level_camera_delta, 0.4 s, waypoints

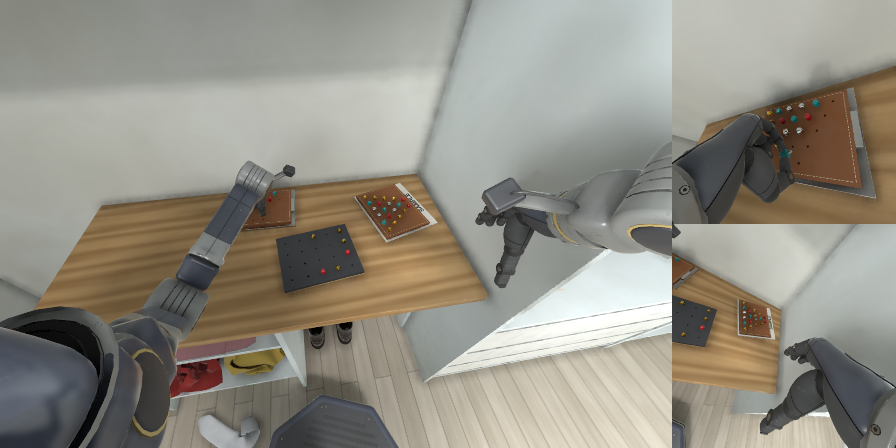R 247 322 236, 0 100 0, 18 0 98, 96, tips 15 -12 123, 21 106 124, 4 106 125, -13 107 122, -28 104 102. L -242 569 553, 0 100 1, 61 1 -79, 1, tips 17 -35 106, 20 -57 108, 7 -45 62, -10 -42 56, -22 -42 51. Base. Camera 619, 0 75 66, 100 0 0

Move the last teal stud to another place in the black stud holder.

R500500500500500500500 L475501463499465500499t501492497i500508495m500500500r500499500l500500500 B500500500
